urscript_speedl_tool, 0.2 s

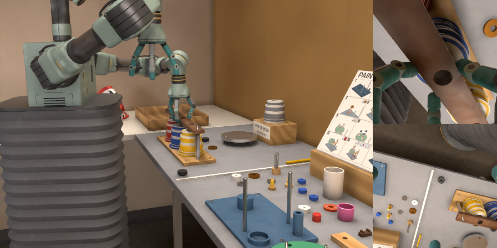R -104 103 1244, 0 100 0, -4 0 100, 142, tips 0 -82 147, 71 41 147, -71 41 147. L -34 330 1657, 1 100 1, 95 -2 30, 49, tips 0 38 147, 26 -16 146, -26 -16 146. Base. Camera 473, 0 21 98, 100 2 0

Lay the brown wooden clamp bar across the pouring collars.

speedl(in_tool([0.000, 0.000, 0.000, 0.00, 0.00, 0.00]), a=5) # right
rq_move(0) # right
set_thumb([0.000, 0.000, 0.000]) # right
set_index([0.000, 0.000, 0.000]) # right
set_middle([0.000, 0.000, 0.000]) # right
speedl(in_tool([0.001, -0.001, 0.037, 0.00, 0.00, 0.00]), a=5) # left
rq_move(193) # left
set_thumb([0.000, 0.000, 0.000]) # left
set_index([0.005, 0.005, -0.001]) # left
set_middle([0.000, 0.000, 0.000]) # left
set_base([0.000, 0.000, 0.00])
